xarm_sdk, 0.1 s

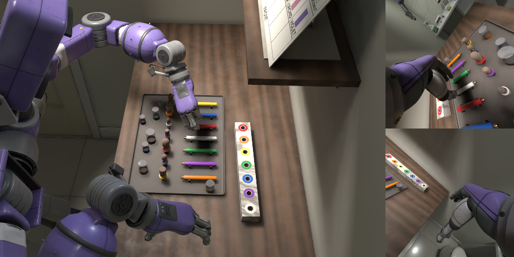R 430 -300 262, 0 0 -100, 100 -1 0, 96, tips 15 -12 123, 21 106 124, 4 106 125, -13 107 122. L 527 149 101, 35 -3 -94, 4 100 -2, 34, tips 15 -22 124, 24 -71 125, 6 -72 125, -10 -40 66. Base. Camera 422 -679 1055, 8 64 -77, 99 -14 -1
right.set_servo_cartesian([430.0, -300.4, 262.1, -179.8, 0.2, 89.7])
right.set_gripper_position(850)
right.move_thumb(15.0, -12.0, 123.1)
right.move_index(21.1, 105.7, 124.2)
right.move_middle(4.0, 106.3, 125.3)
right.move_ring(-12.5, 106.7, 121.6)
left.set_servo_cartesian([526.6, 149.4, 101.1, -178.7, 20.7, 178.0])
left.set_gripper_position(304)
left.move_thumb(15.1, -22.1, 123.9)
left.move_index(23.5, -71.4, 125.2)
left.move_middle(6.0, -71.6, 124.8)
left.move_ring(-9.7, -39.8, 66.3)
base.move(0.0, 0.0, 0.0)

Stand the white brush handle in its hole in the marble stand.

right.set_servo_cartesian([430.2, -300.5, 262.0, -179.8, 0.2, 89.7])
left.set_servo_cartesian([535.1, 142.8, 66.2, -179.7, 21.7, 171.7])
left.set_gripper_position(306)
left.move_thumb(15.2, -21.8, 124.0)
left.move_index(23.3, -71.2, 125.2)
left.move_middle(6.0, -71.8, 124.8)
left.move_ring(-9.7, -39.7, 66.3)
